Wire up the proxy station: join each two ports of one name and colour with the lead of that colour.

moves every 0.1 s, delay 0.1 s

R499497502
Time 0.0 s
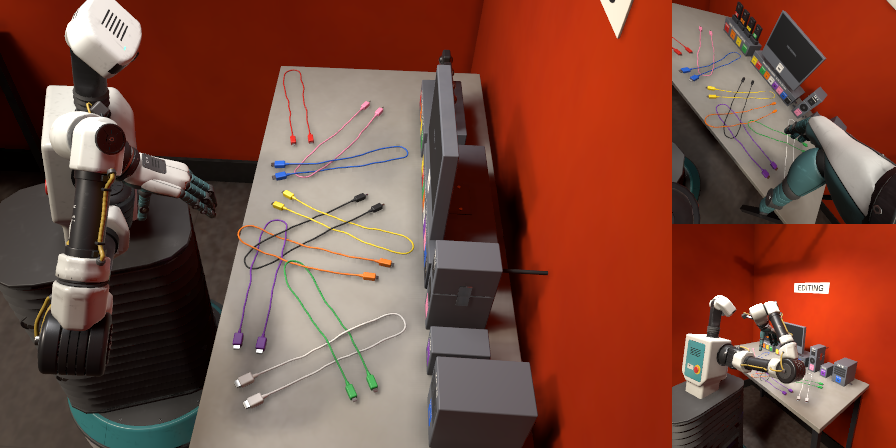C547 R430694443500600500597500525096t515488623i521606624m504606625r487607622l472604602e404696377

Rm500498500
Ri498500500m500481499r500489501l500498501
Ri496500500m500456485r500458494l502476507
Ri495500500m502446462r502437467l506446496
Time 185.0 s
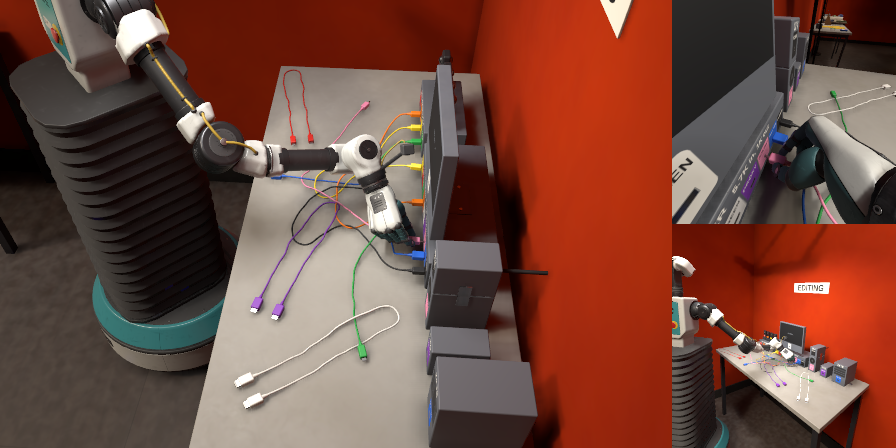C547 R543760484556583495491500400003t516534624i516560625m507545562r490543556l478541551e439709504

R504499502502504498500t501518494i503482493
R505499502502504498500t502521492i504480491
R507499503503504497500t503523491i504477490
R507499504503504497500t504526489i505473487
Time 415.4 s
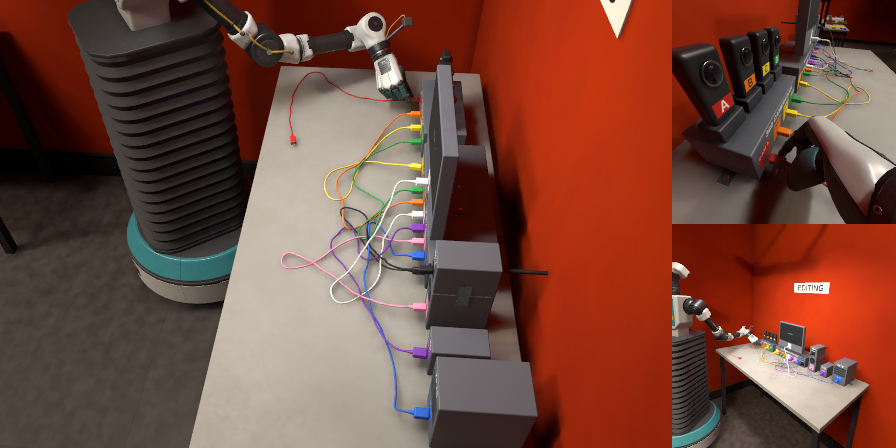C547 R555760616555583495492500400004t516533624i516559625m506545563r490542556l478541551e452721625

R501497500
Rt501509497i501491497
Rt502511497i502489497
Rt502513496i502487496
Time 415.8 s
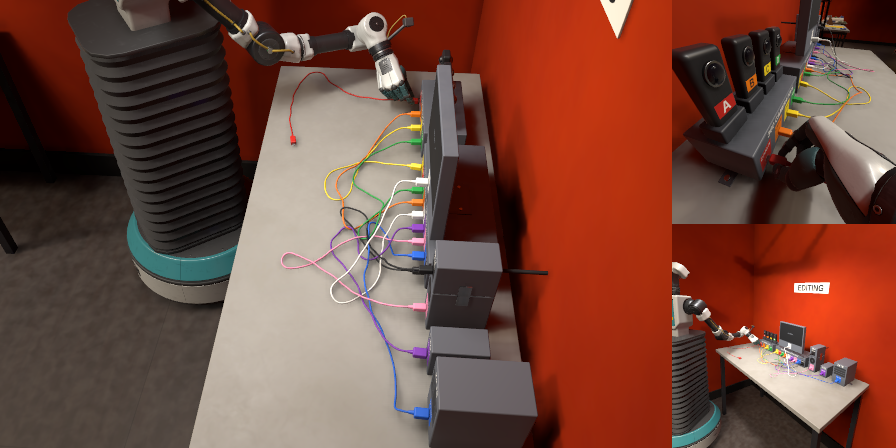C547 R555760616555583495492500400004t515533624i516559625m506545563r490542556l478541551e453721625

Rt503515495i503485494
Rt503518493i503481492
R502499501501501499500t504527488i505473487
R503499502502503498500t504530487i506471486
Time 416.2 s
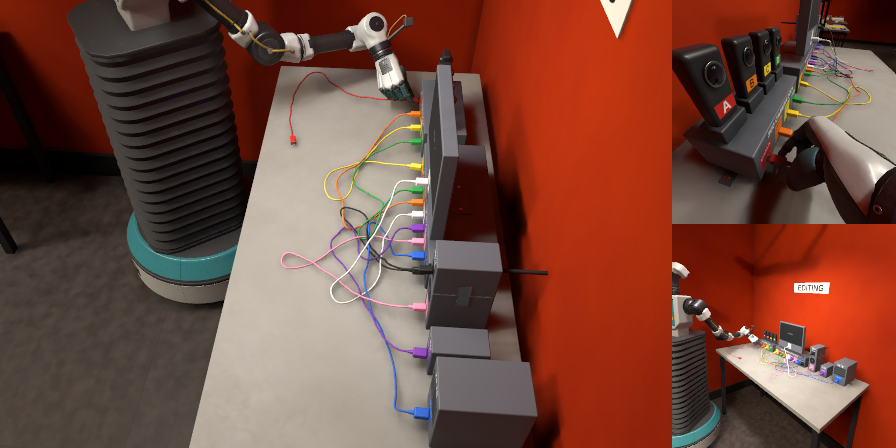C547 R555760616555583495492500400003t515534624i516558625m506545563r490542556l478541551e453720625

R503499502i506471485
hold
Rt506529487i506470485
hold
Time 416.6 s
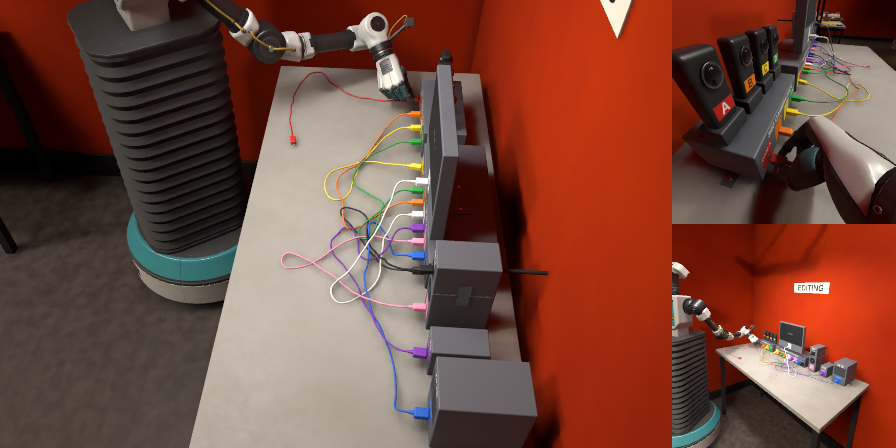C547 R556760617556583495489501401002t514535624i516558625m506545563r490542556l478541551e454720626

hold
R505499503502502498500
R507499504503503497500
R509498504503504497500
R510498504503503497500
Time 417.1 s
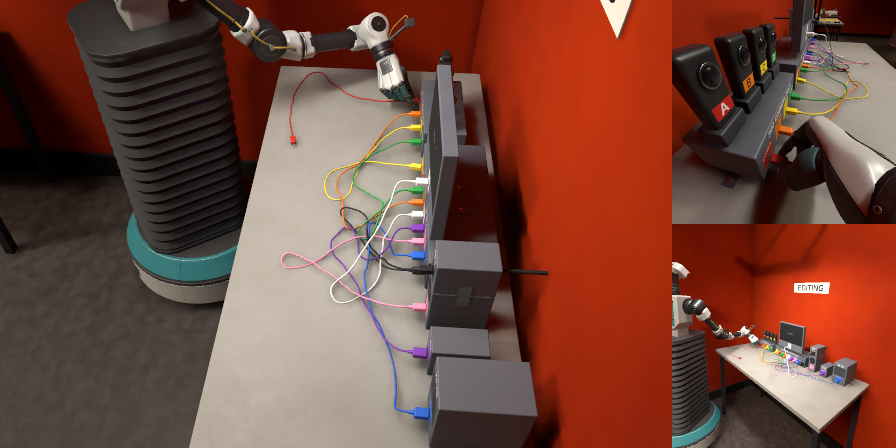C547 R556761617557582495487503401001t514536623i516559625m506545563r490542556l478541551e455719626

R509499504502502498500
R506499503t509527488
hold
hold
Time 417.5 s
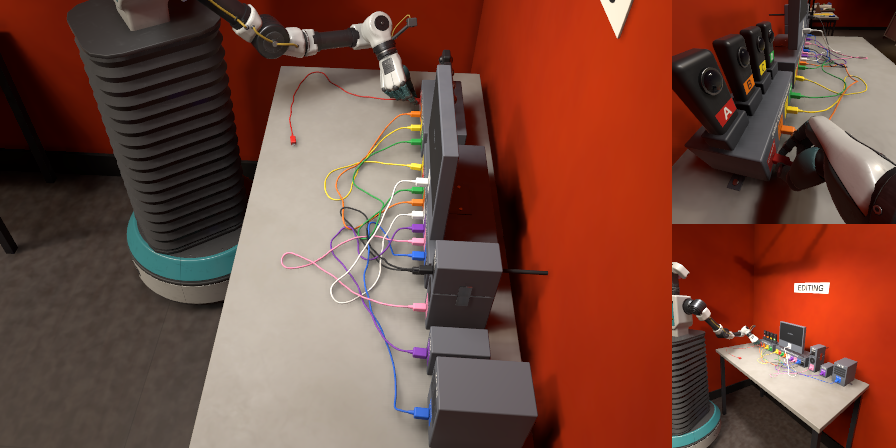C547 R558760617559581494483506402001t512536623i516560626m506545563r490542556l478541551e456717627

Rt510529486i507467482
R505499503501500499500t510530485i507465481
R506499503502501498500i507466482
R508499503503502497500t510530486
hold
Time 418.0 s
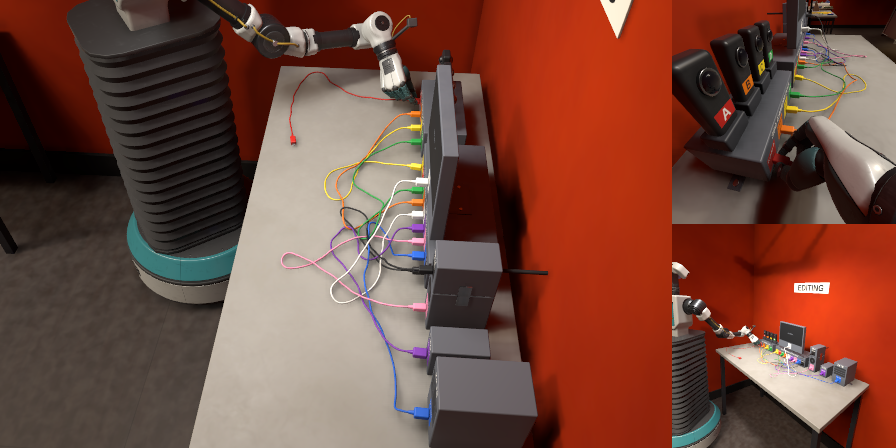C547 R558760617559580494481507402001t512537623i516560626m506545563r490542556l478541551e457717628

Rt507530485i507465481
R508499504501500499500
hold
R506499504
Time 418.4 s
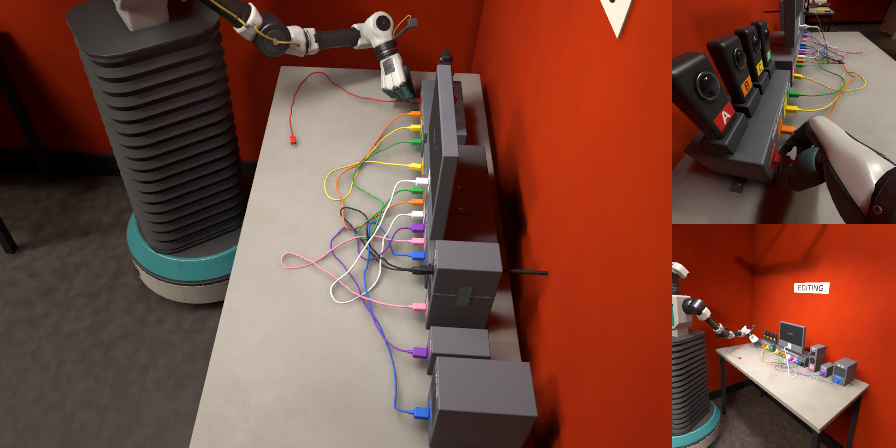C547 R558760617560580494480508402000t509538622i516561626m506545563r490542556l478541551e458716628

Rt508525489i506469485
R503499502t503511496i502486495
R500498500t500499500i500501500
R499498499t500497500i500502500
R498499499t501495500i500503500
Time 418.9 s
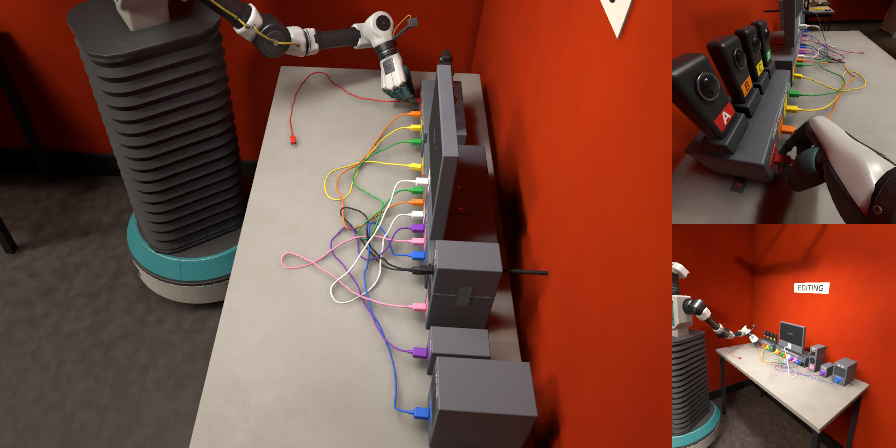C547 R558760617560580495480509402001t509538622i515562626m506545563r490542556l478541551e457716627

R496498500t503491501i500505499m500499504r500499502l500499502
R494496500t505491502r500498506l501498505
R488491501500499500500t504494502i500502500m500499508
R481487501500498501500t503498501m500500505
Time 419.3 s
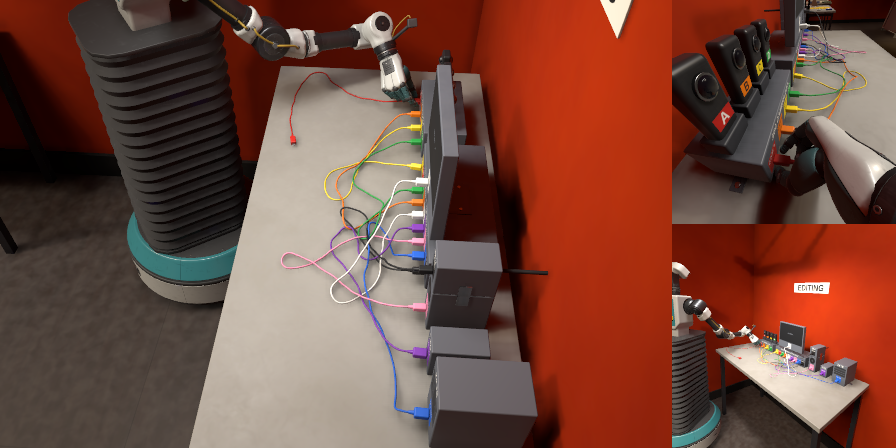C547 R558760617560580495480509402012t512529623i515567625m506544566r490541559l478540554e456718626

R474486499500494503500m500501504r500500502l500500502
R470486497500488506500t501500500m500500502r500500502
R468488494499482509500m500500502r500500502l500500502
R466489492499478511500m500500502r500500502
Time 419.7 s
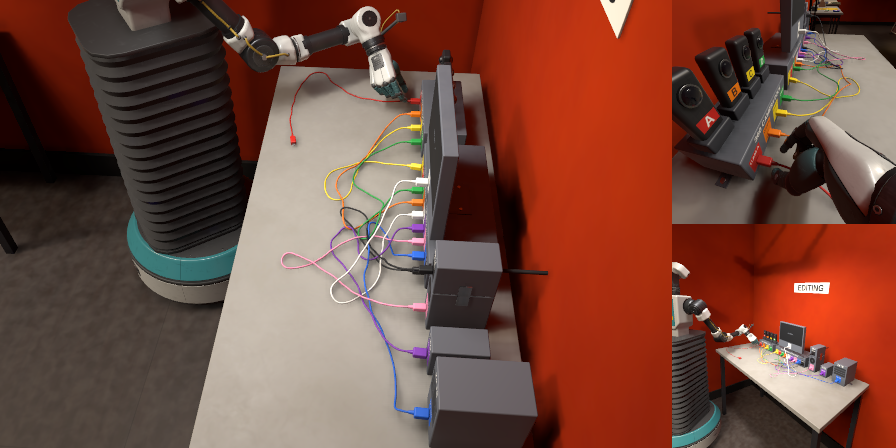C547 R549756616557582500489508401014t514527624i515568626m507544571r490541563l478539557e447725621

R466492492498475512500r500500502l501500502
R467493491497474513500m500500502
R469495492496473513500
R471495492494473512500
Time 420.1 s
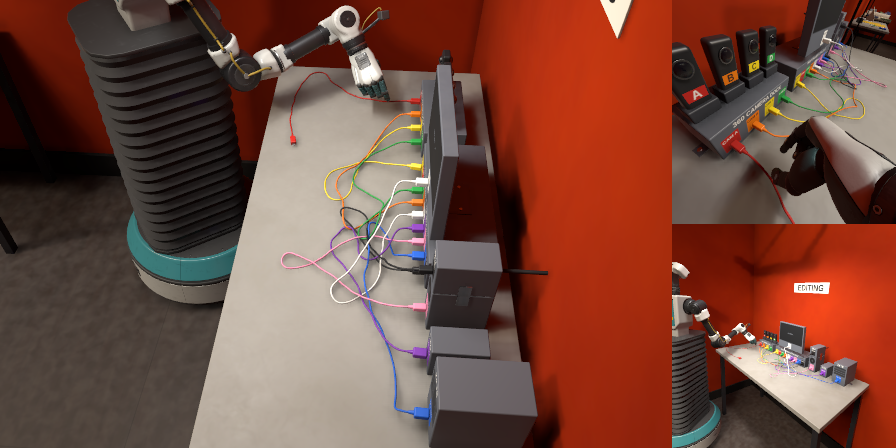C547 R535753614540590515521507402014t515527624i515568626m507544573r490541565l479539559e436731608

R472496492493473512500
R472497493492473511500
R472497494491473510500
R472498494491473510500
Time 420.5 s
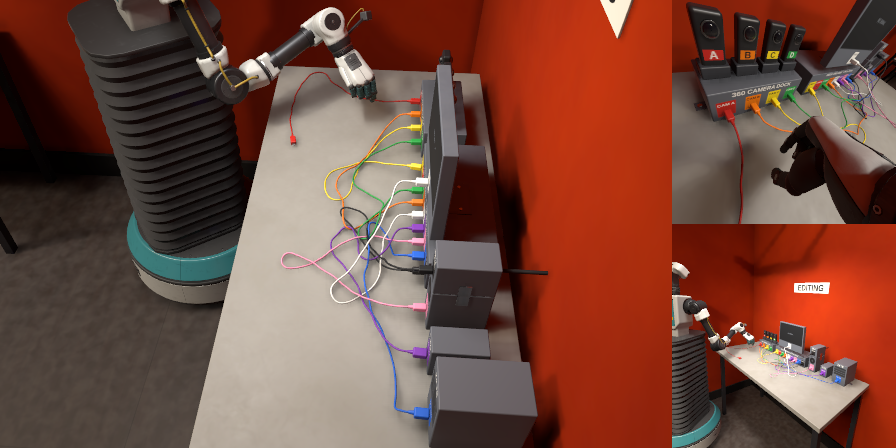C547 R522752610518597517555505416014t515527624i515568626m507544574r490541566l479539560e429732594

R472498494490473509500
R472499494489473508500
R471500495488473506500
R470500495488473505500
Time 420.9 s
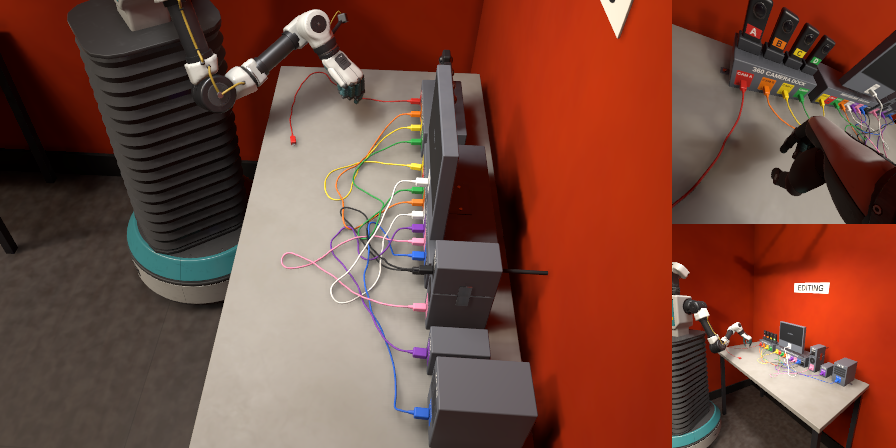C547 R510752607501600507582503443014t515527624i515568626m507544574r490541566l479539560e422730582

R468501495488474504500
R467502494488475504500
R467502494489477502500
R468502494490479501500
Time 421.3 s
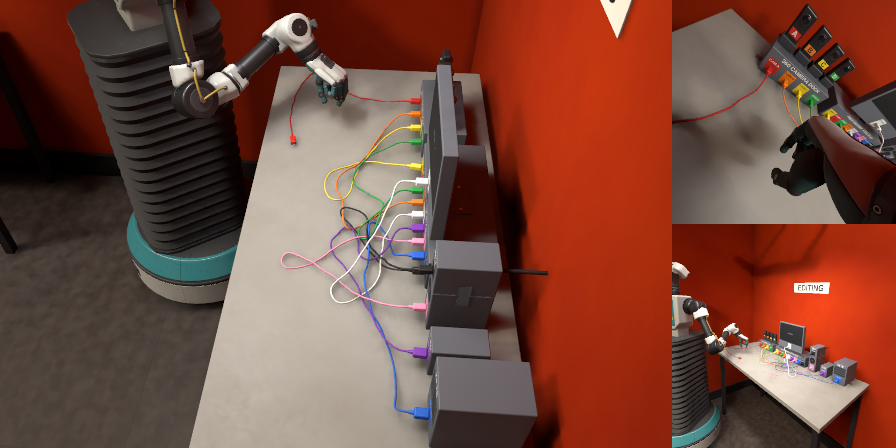C547 R497753604496599489597502475014t515527624i515568626m507544574r490541566l479539560e412727571

R471501495492483501500
R474501496494487500500
R483500498496492500500
R493500500
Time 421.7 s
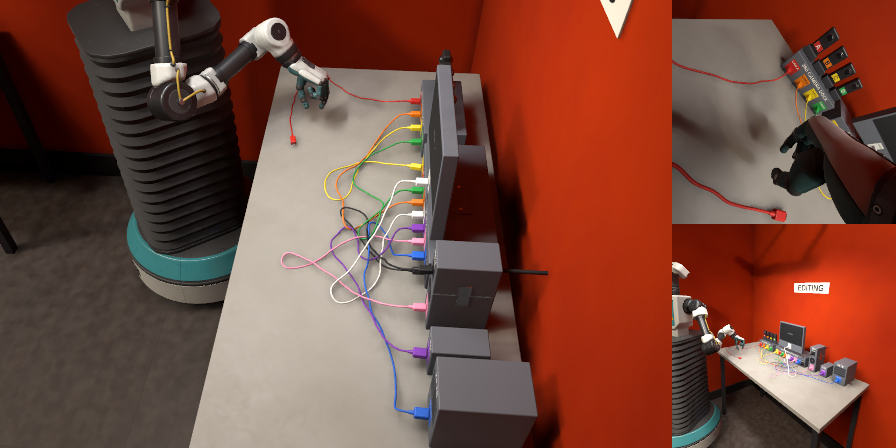C547 R485754601499597476600501500014t515527624i515568626m507544574r490541566l479539560e401722562

hold
hold
hold
hold
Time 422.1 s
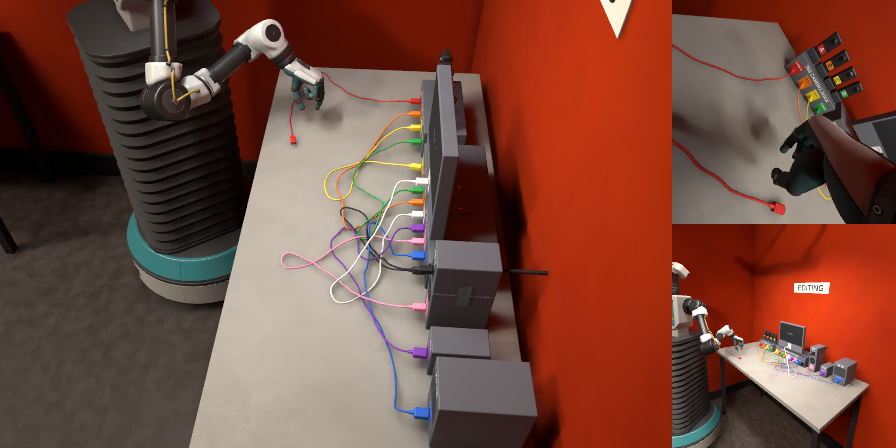C547 R484754600500597475600501503014t515527624i515568626m507544574r490541566l479539560e399721561

hold
R501500502
hold
hold
hold
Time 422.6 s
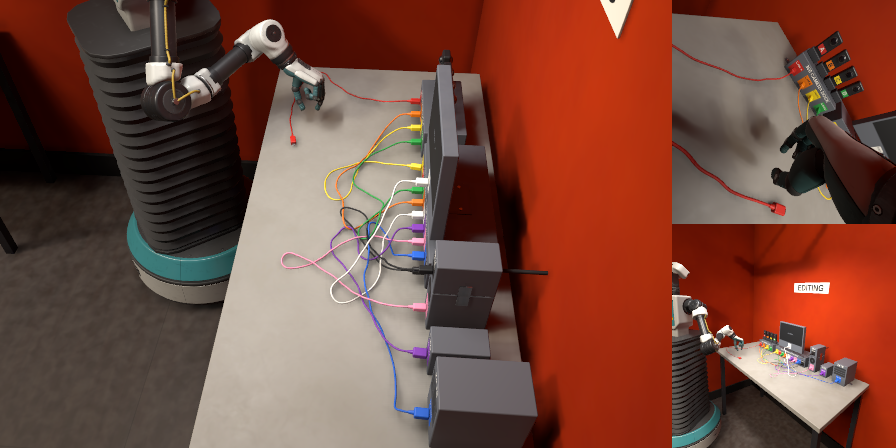C547 R484754600500597475600501503014t515527624i515568626m507544574r490541566l479539560e399721561

R500499502 B498499501
B493496505
B485491511
B476486517
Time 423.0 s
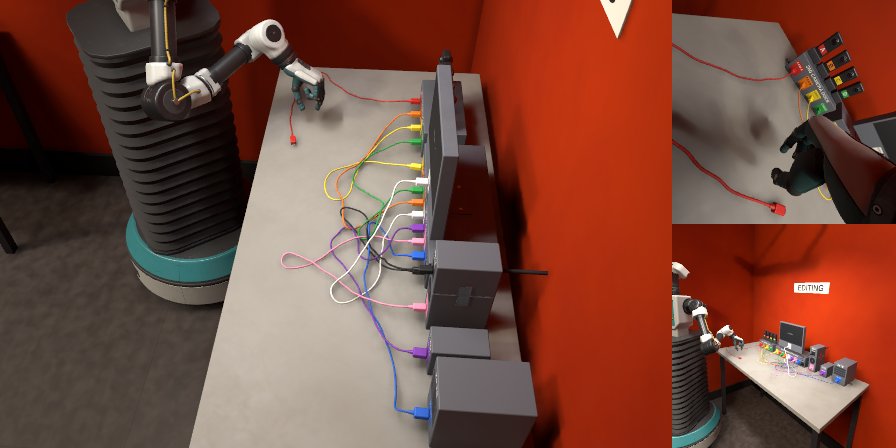C547 R484754600500597474600501504014t515527624i515568626m507544574r490541566l479539560e399721561

B469482522
B465479526
B462477528
B463478527
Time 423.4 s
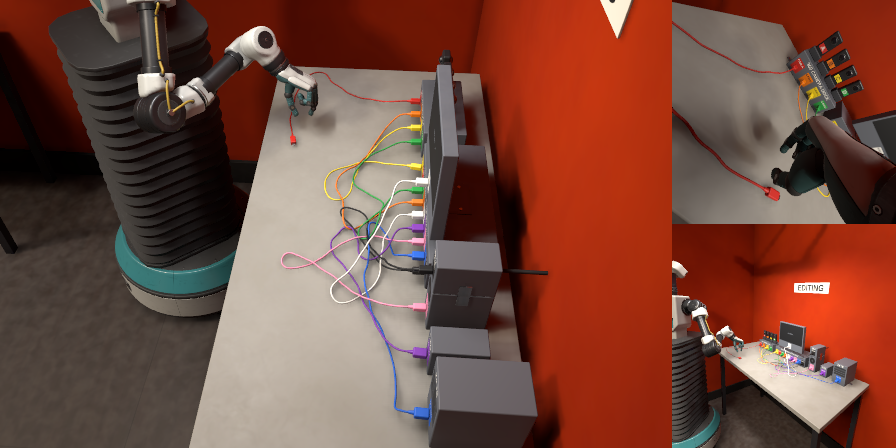C547 R479754593502597475599501511014t515527624i515568626m507544574r490541566l479539560e397721549

B465479525
B470482522
B477487517
B485492511
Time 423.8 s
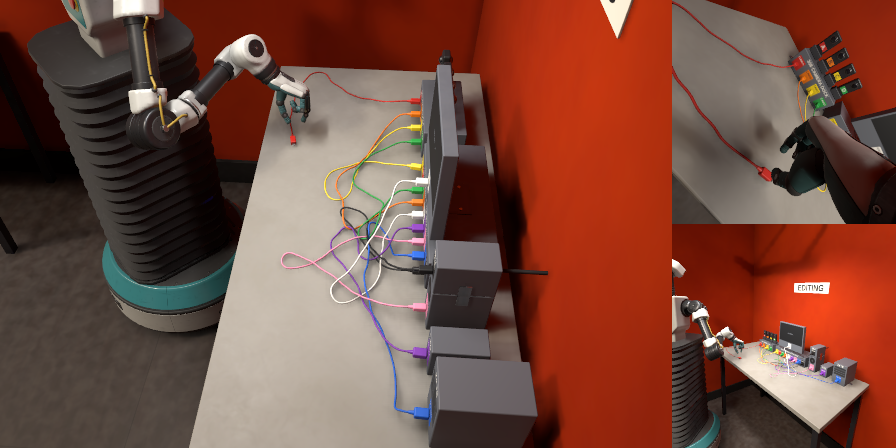C547 R474754586504597475598501518014t515527624i515568626m507544574r490541566l479539560e396721536

hold
hold
hold
R498508500500502500500t501499501i500501500 B499500500
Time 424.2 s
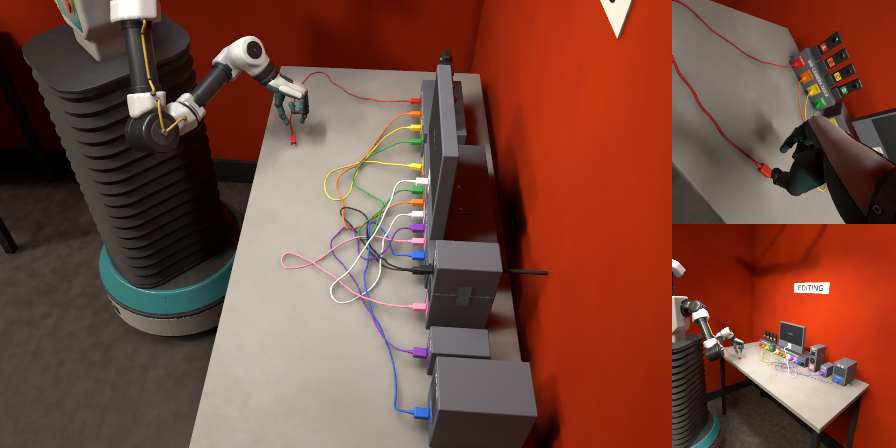C547 R474754585504597475598501519014t515527624i515568626m507544574r490541566l479539560e396722534

R496517496500503499500
R496522495499504499500t500499500
R497521497499503499500
R499517499
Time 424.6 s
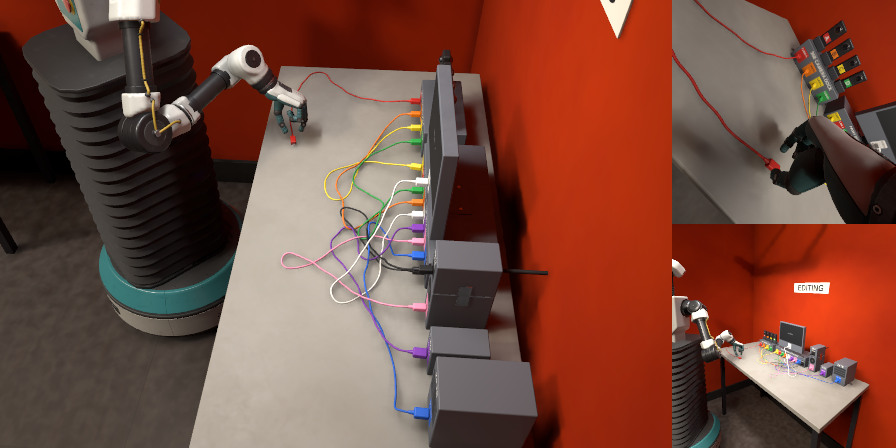C547 R473761583503597474599501515015t515526625i515569626m507544574r490541566l479539560e391724536

R500513500
hold
hold
hold
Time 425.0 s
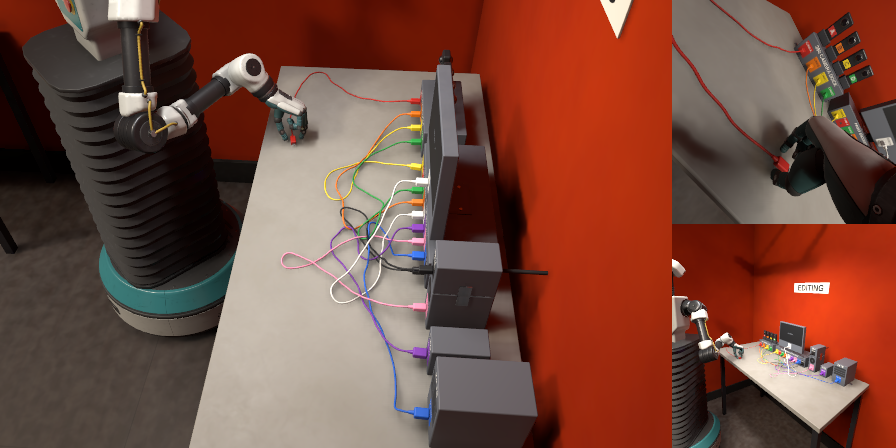C547 R473766583504597474599500515016t515525624i515569626m507544574r490541566l479539560e387725538

R500499501
hold
R500500500t500505500i500494500
R500500499
R500500499t500505500i500494500
Rt500504500i500493500
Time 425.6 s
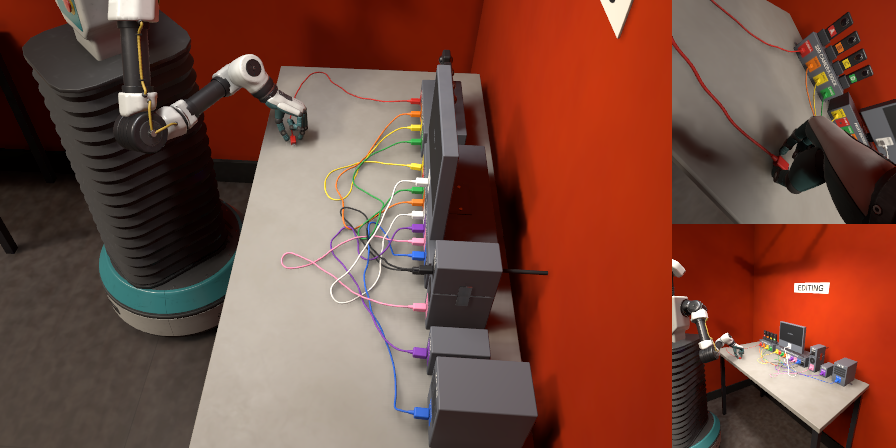C547 R473766582504597474599500515009t515530624i515564626m507544574r490541566l479539560e388725537

Rt500504500i501493500
Rt500504500i501492499
Rt500502500i501493499
Rt500506498i501491497m500500499l500500499
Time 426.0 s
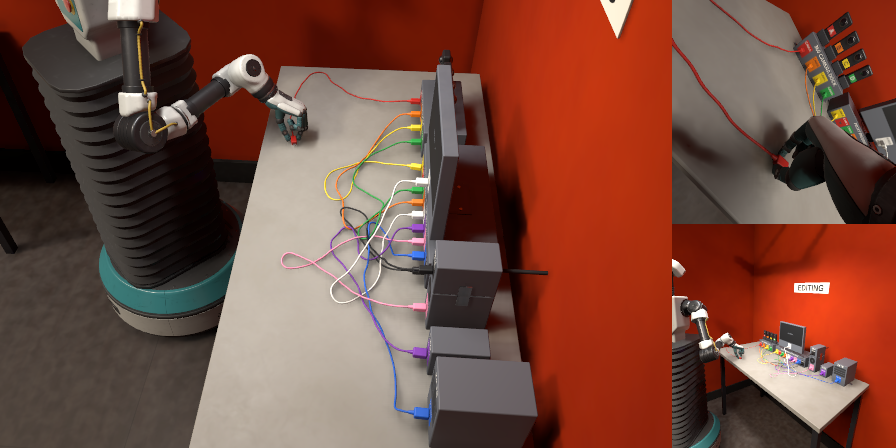C547 R473766582504597474599500515004t515532625i515560626m507544574r490541566l479539560e388724537

R499496501t501513496i502485495m500500497r500500497l500500497
R500487502t502518493i503481492
R504479507500497500500t502515495i503485494m500500497r500500497l501500497
R510476514500491500500t501509497i502490496m500500497r500500497l501501498
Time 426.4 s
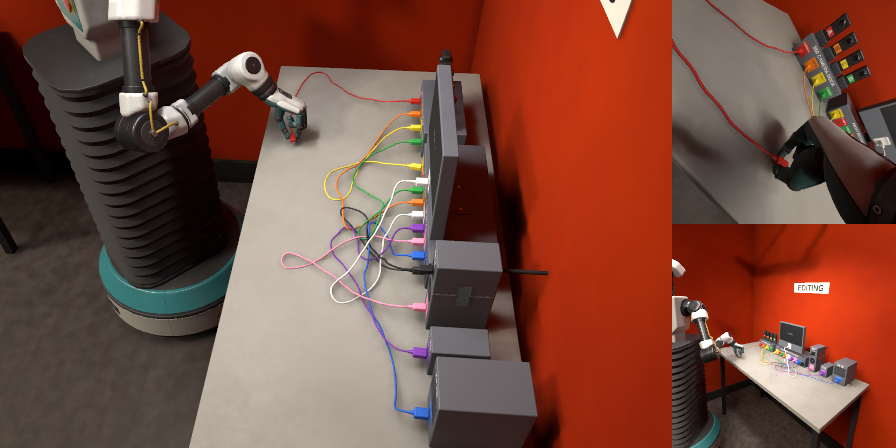C547 R473763582504597474599500515002t515533624i516557626m507544572r490540563l479539557e389724536

R516479521500483500500t501508498i501492498m500500497l501501498
R520483527500477500500m500500497r500500497l500500498
R522490530500473500500m500500497l500500498
R523497531500471500500i502491497m500500497r500501497l500500498
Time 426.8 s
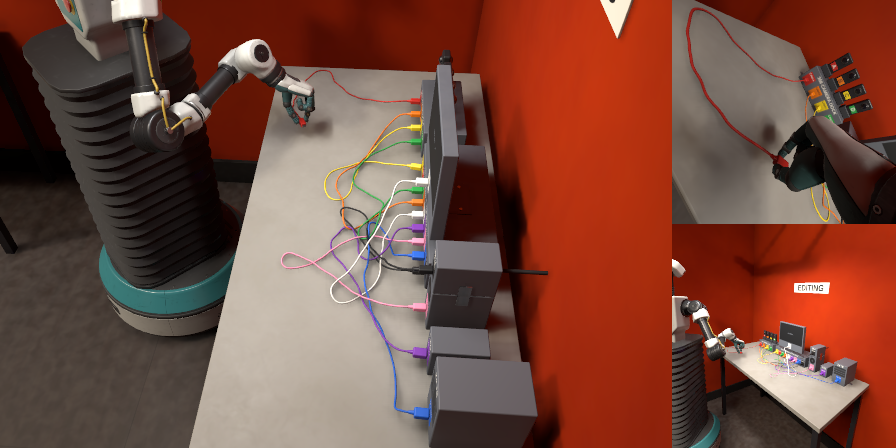C547 R480756591510596476592500539003t515533624i516558626m507544568r490540560l479540554e398722534

R522504529500470500500t501511497i502489496m500500497l500501498
R521510527501469500500t501513496i502487495m500500497r500501498
R523512523501469500500t502514496i502486495r500501498l500501499
R526512518501469500500t502516495i502485494m500501498l500501499
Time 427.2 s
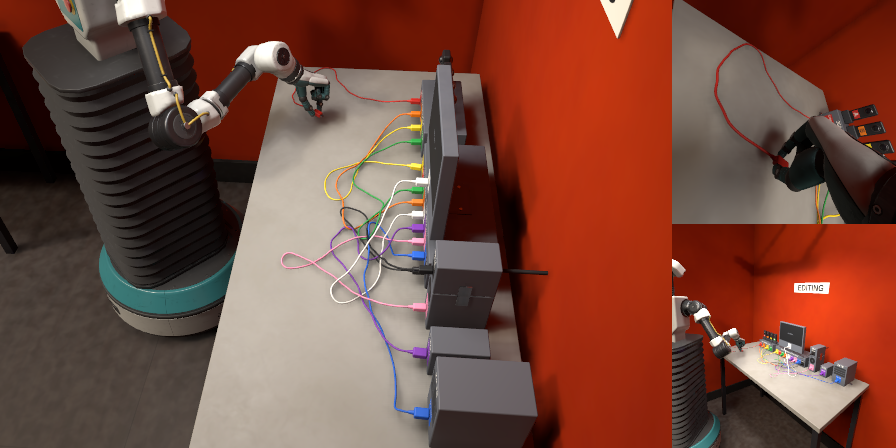C547 R489758602519597482568500574003t515533624i516557626m507544564r490541557l478541552e409721535

R530511513500470500500t502518494i503483494r500501499
R533510508500470500500
R535507505500472500500
R535505502501475500500i503483493
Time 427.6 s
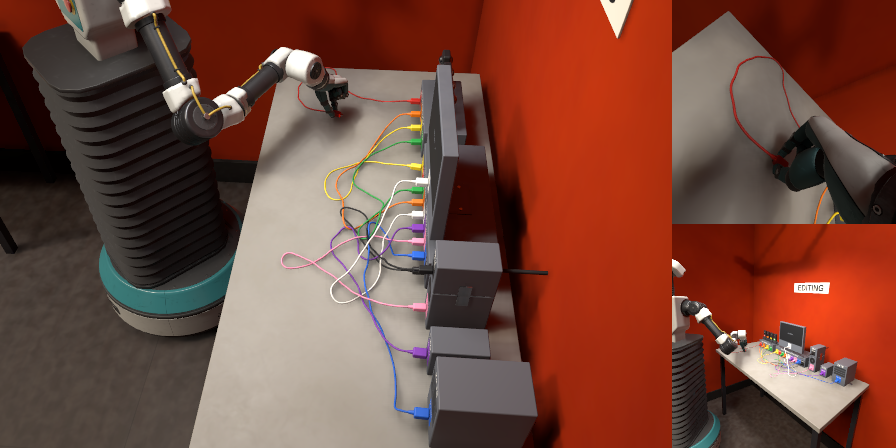C547 R502763607524597491531501595003t515533624i516558626m507545563r490542556l478542551e422717536

R532504501501479500500
R529502500501483500500
R523501501500488500500
R518501501500494500500
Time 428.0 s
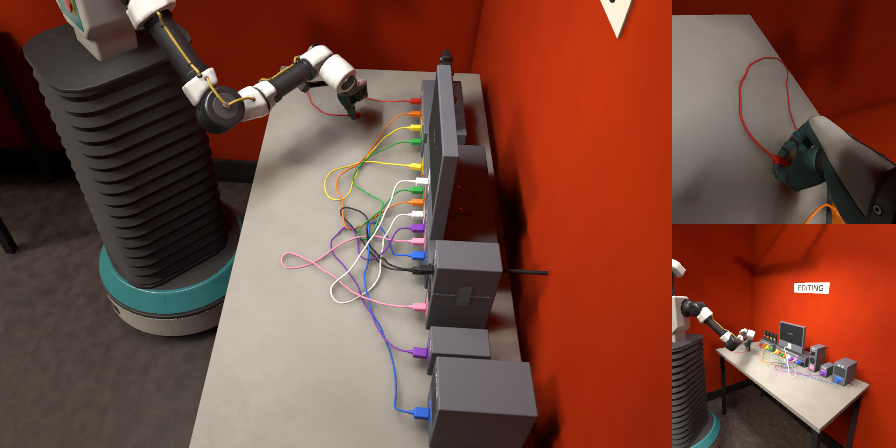C547 R515765607526597499504500600003t515533624i516557626m507545563r490542556l478542551e434715543

R511501501500498500500t502515495i502486494r499501500
R505499501t502509497i501491497
Rt502508498i501493498
hold
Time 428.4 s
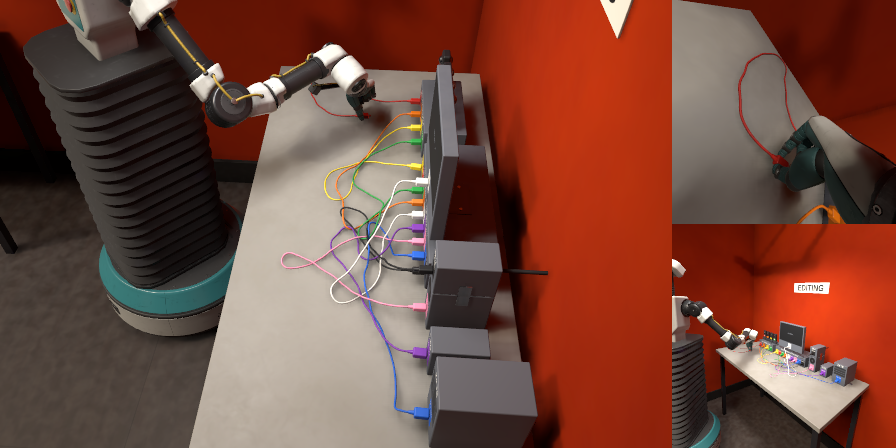C547 R520766607525597500501500600004t516533624i516558626m507545563r490543556l478542551e438715549

Rm500499501
hold
hold
R499498500
hold
hold
R499498500
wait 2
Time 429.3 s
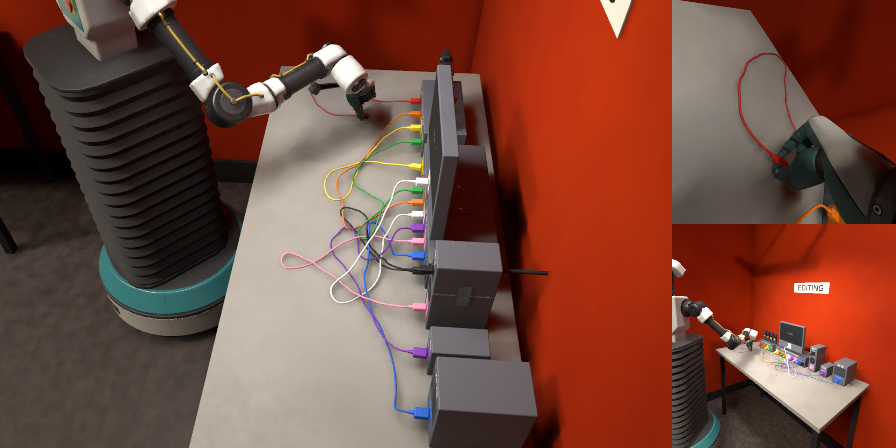C547 R520766607526597500501500600003t516533624i516559626m507544564r489543556l478542551e438715549

Rt500506498i501493498
Rt500502499i500498499
Rt500499500i500501500
Rt500497500i499503500
Rt500495500i499505500
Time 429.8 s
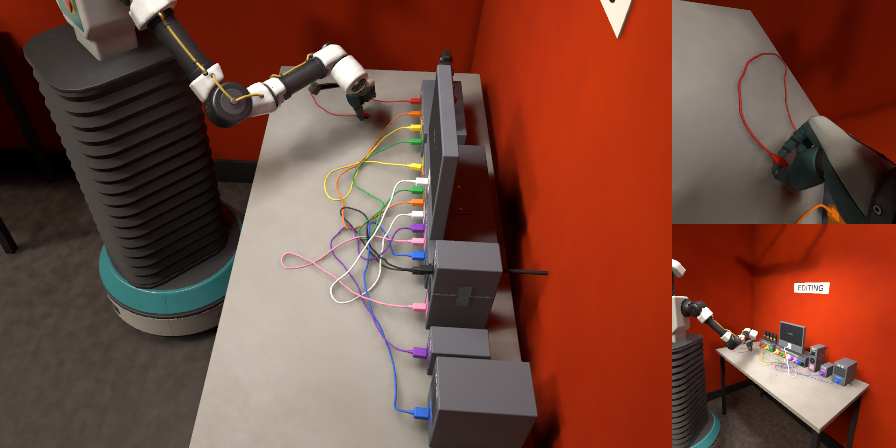C547 R520766607526597500501500600005t516532624i516560626m507544564r489543556l478542551e438715549

Rt500491500i500511499m500500502r500498503l501498502
Rt500495500i500508499m500499507r500499503l501497503
Rt499498500r500498506l500499504
Rm499500506r500500504l500499503
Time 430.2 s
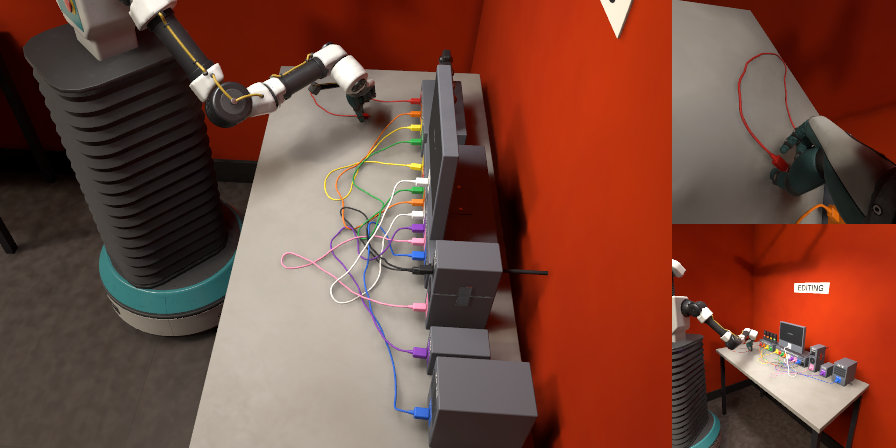C547 R520766607526597500501500600017t516524624i515569625m507544566r490542558l478540553e438715549

R499497500i500499500m499500504r500500502
R499494500r500500502l501500502
R499487500500501500500m500500502l501500502
R498481501500503500500r500500502
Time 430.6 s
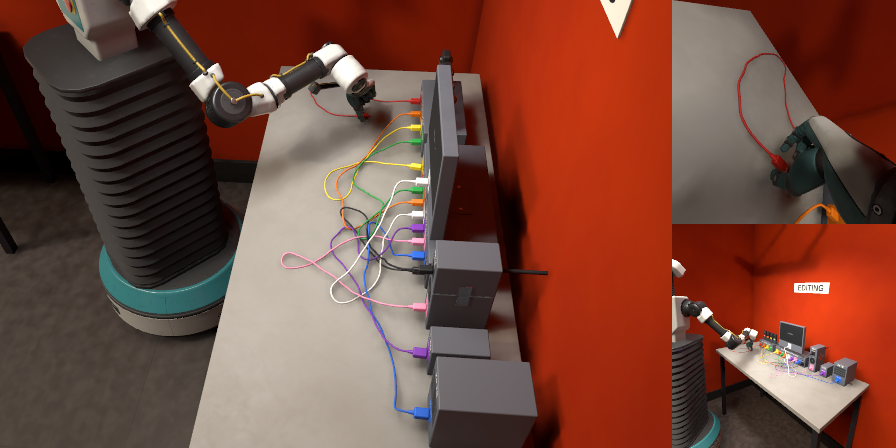C547 R520765607526597500501500600016t515525624i515569625m506543573r490541562l478539556e438715548

R498483501500509502500r500500502l500500502
R499489501500516504500
R499493501501523507500
R500494502502527507500r500499501l501500501
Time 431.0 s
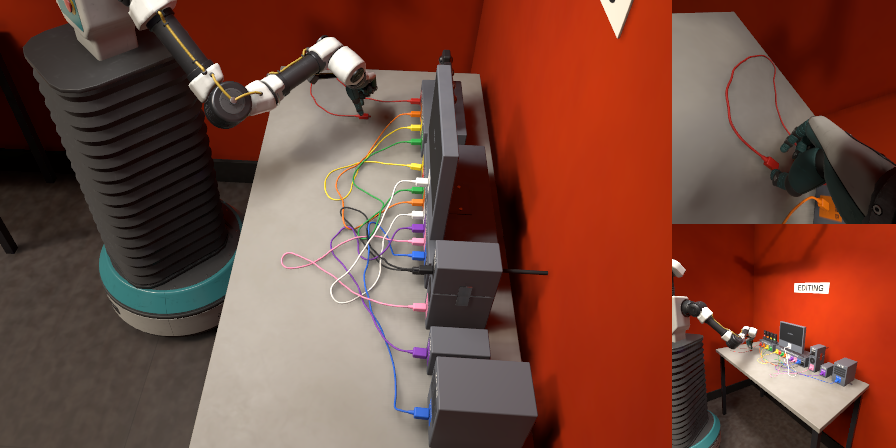C547 R519759607523597497513500599016t515525624i515569625m506543574r490541565l478539559e438713546

R500493501503529507500
R499494501504530507500
R499494501504531507500
R498495500505531507500
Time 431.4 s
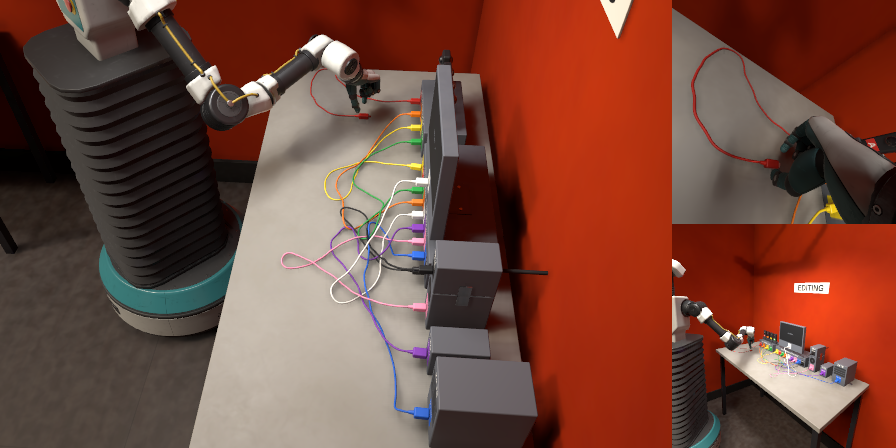C547 R519758607510599495550499587016t515525624i515569625m506543574r490540566l479539560e436716547

R498494500506530506500
R498495499506530506500
R498495500507531505500
R498496500507531504500
